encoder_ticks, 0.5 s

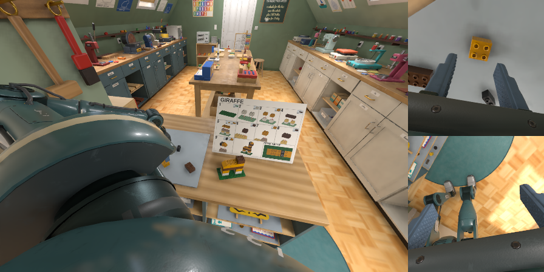R joints -24 133 30 118 -55 72 -137, 379 -263 316, 0 0 -100, 0 -100 0, 110. L joints 81 114 -110 118 80 -63 5, 207 512 80, 0 0 -100, 1 100 0, 50. Torso joints 459. Base. Head 50 41. Camera 83 65 574, 48 58 -66, 77 -64 0
1771,3566,2391,3390,1420,2864,487,110,2965,3350,801,3393,2953,1329,2105,50,459,0,0,2048,2622,2518

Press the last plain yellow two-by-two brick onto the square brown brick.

1771,3566,2391,3390,1420,2864,487,110,2958,3345,779,3377,2946,1360,2104,50,459,0,0,2048,2621,2518
